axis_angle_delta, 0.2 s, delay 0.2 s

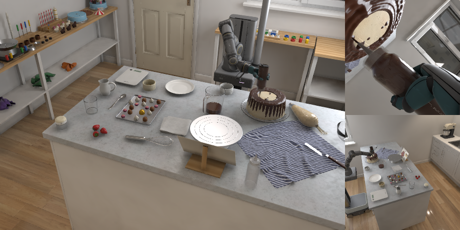R 552 301 248, 77 64 -4, -64 77 0, 23, tips 13 22 103, 17 61 103, 4 54 104. Base. Camera 2326 477 1162, -76 -32 -57, -39 92 1

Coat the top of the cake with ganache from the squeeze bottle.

position: -4.7 -1.2 0.0; rotation: -0.61 0.60 0.51 0.1; gripper: 0.8; thumb: 0.3 2.9 -1.1; index: 0.0 -1.6 -0.3; middle: 0.0 -0.7 -0.2
base: 0.0 0.0 0.0
